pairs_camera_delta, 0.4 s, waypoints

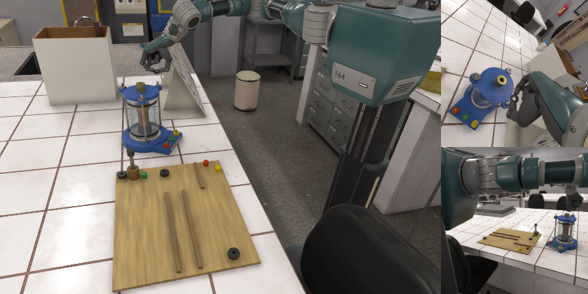R -220 -255 1080, -5 83 55, -99 -11 7, 7, tips 18 31 107, 18 61 108, 6 45 63, -10 43 56, -22 41 51. Base. Camera 644, 4 -83 -55

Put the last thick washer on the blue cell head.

position x=-2 y=+20 z=+27 rotation rx=+0.1 ry=+0.0 rz=+0.0 grip=-7 thumb thumb_x=+0 thumb_y=+3 thumb_z=-2 index index_x=+1 index_y=-5 index_z=-2 middle middle_x=+0 middle_y=+0 middle_z=+0 ring ring_x=+0 ring_y=-1 ring_z=+0 little little_x=+1 little_y=+0 little_z=+1 | base forward=+0 left=+0 turn_left=+0.0
